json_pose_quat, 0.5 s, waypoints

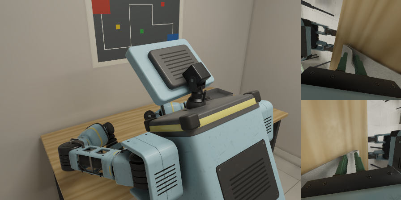R 431 -122 39, -62 -8 -78, -77 -10 62, 22. L 434 158 41, -62 -8 -78, 77 9 -63, 22. Base. Camera -377 532 779, 76 -52 -39, -57 -82 -2
{"right": {"position": [0.431, -0.122, 0.039], "rotation": [0.249, 0.709, -0.623, -0.217], "gripper": 0.022}, "left": {"position": [0.434, 0.158, 0.041], "rotation": [0.219, -0.625, -0.706, 0.252], "gripper": 0.022}, "base": [0.000, 0.000, 0.000]}

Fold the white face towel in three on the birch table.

{"right": {"position": [0.447, -0.149, 0.048], "rotation": [0.212, 0.721, -0.634, -0.184], "gripper": 0.026}, "left": {"position": [0.441, 0.188, 0.050], "rotation": [0.187, -0.636, -0.718, 0.214], "gripper": 0.025}}
